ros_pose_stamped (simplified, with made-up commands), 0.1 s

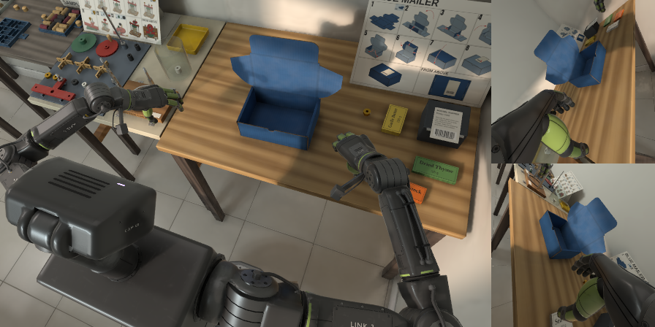R 472 -303 1035, 24 0 -97, 68 71 17, 75, tips 15 2 124, 22 92 125, 4 92 126, -12 93 122, -26 90 109. L 473 263 1036, 24 1 -97, -68 72 -16, 76, tips 15 -1 124, 22 -92 125, 4 -93 125, -12 -93 122, -26 -91 109. Base. Camera -2 -323 1866, 40 29 -87, 37 -92 -14
right_pose: {position: {x: 0.4721, y: -0.3034, z: 1.0348}, orientation: {x: 0.378, y: 0.918, z: 0.047, w: 0.111}}
right_gripper: {position: 0.0752}
right_thumb: {thumb_x: 0.0150, thumb_y: 0.0018, thumb_z: 0.1242}
right_index: {index_x: 0.0215, index_y: 0.0922, index_z: 0.1250}
right_middle: {middle_x: 0.0035, middle_y: 0.0916, middle_z: 0.1256}
right_ring: {ring_x: -0.0124, ring_y: 0.0931, ring_z: 0.1219}
right_little: {little_x: -0.0264, little_y: 0.0901, little_z: 0.1088}
left_pose: {position: {x: 0.4730, y: 0.2626, z: 1.0357}, orientation: {x: -0.372, y: 0.921, z: -0.042, w: 0.112}}
left_gripper: {position: 0.0759}
left_thumb: {thumb_x: 0.0147, thumb_y: -0.0015, thumb_z: 0.1244}
left_index: {index_x: 0.0215, index_y: -0.0923, index_z: 0.1252}
left_middle: {middle_x: 0.0042, middle_y: -0.0925, middle_z: 0.1250}
left_ring: {ring_x: -0.0123, ring_y: -0.0928, ring_z: 0.1216}
left_little: {little_x: -0.0265, little_y: -0.0908, little_z: 0.1085}
base: {forward: 0.0000, left: 0.0000, turn_left: 0.000}

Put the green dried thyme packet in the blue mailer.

right_pose: {position: {x: 0.4760, y: -0.3038, z: 1.0328}, orientation: {x: 0.378, y: 0.918, z: 0.046, w: 0.110}}
right_gripper: {position: 0.0755}
right_thumb: {thumb_x: 0.0153, thumb_y: 0.0006, thumb_z: 0.1244}
right_middle: {middle_x: 0.0035, middle_y: 0.0918, middle_z: 0.1256}
right_ring: {ring_x: -0.0123, ring_y: 0.0939, ring_z: 0.1217}
right_little: {little_x: -0.0273, little_y: 0.0938, little_z: 0.1071}
left_pose: {position: {x: 0.4770, y: 0.2621, z: 1.0340}, orientation: {x: -0.372, y: 0.921, z: -0.041, w: 0.109}}
left_gripper: {position: 0.0758}
left_thumb: {thumb_x: 0.0147, thumb_y: -0.0014, thumb_z: 0.1244}
left_middle: {middle_x: 0.0042, middle_y: -0.0927, middle_z: 0.1250}
left_ring: {ring_x: -0.0123, ring_y: -0.0930, ring_z: 0.1216}
left_little: {little_x: -0.0274, little_y: -0.0940, little_z: 0.1072}
base: {forward: 0.0452, left: -0.0017, turn_left: 0.000}
